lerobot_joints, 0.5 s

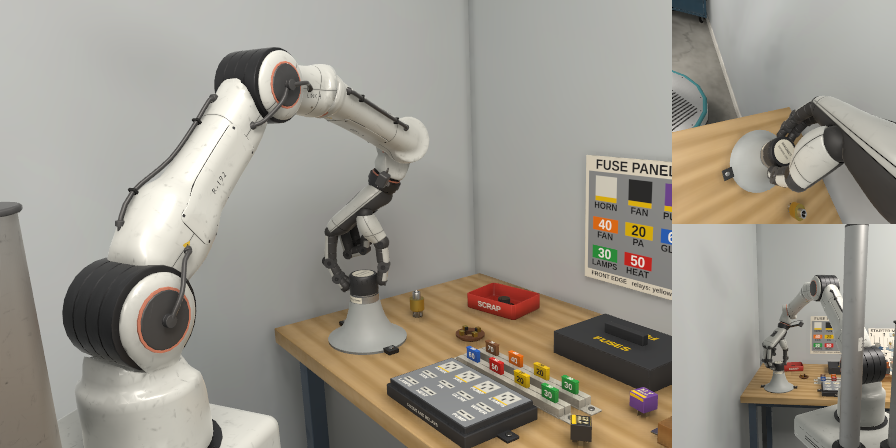R joints 9 41 72 1 91 -139, 676 -9 131, 0 -16 -99, -8 98 -16, 55, tips 21 27 177, 34 103 179, 9 103 178, -14 57 94, -30 55 85. Torso joints 562. Base. Camera -452 -544 536, 86 45 -22, 44 -89 -7
{"j1.pos": 8.7, "j2.pos": 40.6, "j3.pos": 72.4, "j4.pos": 1.0, "j5.pos": 90.9, "j6.pos": -139.3, "grip.pos": 40, "thumb_x.pos": 21.4, "thumb_y.pos": 26.9, "thumb_z.pos": 176.8, "index_x.pos": 33.6, "index_y.pos": 103.4, "index_z.pos": 178.5, "middle_x.pos": 9.2, "middle_y.pos": 103.3, "middle_z.pos": 178.0, "ring_x.pos": -13.8, "ring_y.pos": 56.8, "ring_z.pos": 93.9, "little_x.pos": -30.4, "little_y.pos": 55.4, "little_z.pos": 84.9, "t1.pos": 561.6, "forward.pos": 0.0, "left.pos": 0.0, "turn_left.pos": 0.0}

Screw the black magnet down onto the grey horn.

{"j1.pos": 9.4, "j2.pos": 30.7, "j3.pos": 88.4, "j4.pos": 14.7, "j5.pos": 62.7, "j6.pos": -99.6, "grip.pos": 27, "thumb_x.pos": 25.3, "thumb_y.pos": 69.5, "thumb_z.pos": 164.3, "index_x.pos": 31.8, "index_y.pos": 81.6, "index_z.pos": 172.9, "middle_x.pos": 8.4, "middle_y.pos": 83.7, "middle_z.pos": 171.4, "ring_x.pos": -13.7, "ring_y.pos": 57.2, "ring_z.pos": 87.9, "little_x.pos": -29.2, "little_y.pos": 57.0, "little_z.pos": 78.9, "t1.pos": 561.5, "forward.pos": -0.1, "left.pos": 0.0, "turn_left.pos": 0.0}
